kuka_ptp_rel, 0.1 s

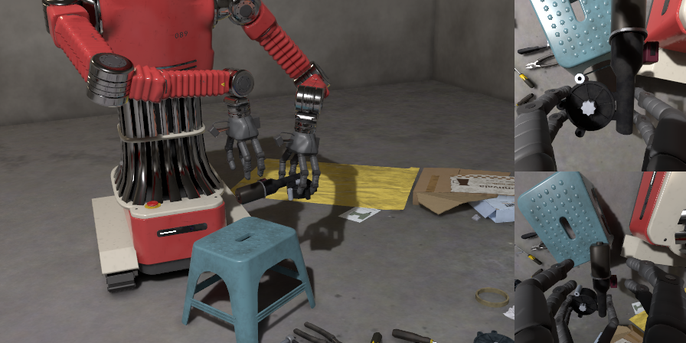R joints 100 -8 -103 97 68 -79 -81, 391 169 377, -1 7 -100, -99 -17 0, 76, tips 18 -45 146, 18 46 146, -18 46 146, -18 -46 146. L joints 11 42 -3 127 47 -90 36, 401 308 315, 3 -19 -98, -99 -17 0, 87, tips 19 54 147, 18 -49 147, -18 -50 146, -18 49 146. Torso joints 35. Camera 1903 -240 899, -91 26 -32, 29 96 -4

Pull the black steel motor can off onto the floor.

R: PTP_REL {A1 -1.37, A2 0.77, A3 -0.61, A4 -0.88, A5 -1.00, A6 2.32, A7 -1.66}
R: GRIP(64.9)
R: SET_thumb({thumb_x 0.0, thumb_y 2.0, thumb_z 0.0})
R: SET_index({index_x 0.0, index_y -2.0, index_z 0.0})
R: SET_middle({middle_x 0.0, middle_y -2.0, middle_z 0.0})
R: SET_ring({ring_x 0.0, ring_y 2.0, ring_z 0.0})
L: PTP_REL {A1 -0.09, A2 0.02, A3 0.08, A4 0.03, A5 0.04, A6 0.07, A7 -0.04}
L: GRIP(72.4)
